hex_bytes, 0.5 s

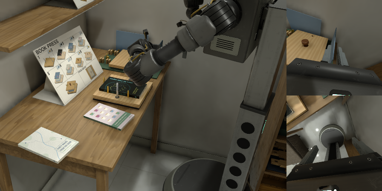R 283 642 1547, 0 100 0, 51 0 86, 110. L 98 670 1657, 29 34 89, 96 -7 -29, 20. Base. Camera 854, 3 51 86, 100 -6 0

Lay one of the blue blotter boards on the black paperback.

8008008008008008000006847FB8898007E1802D11800800800
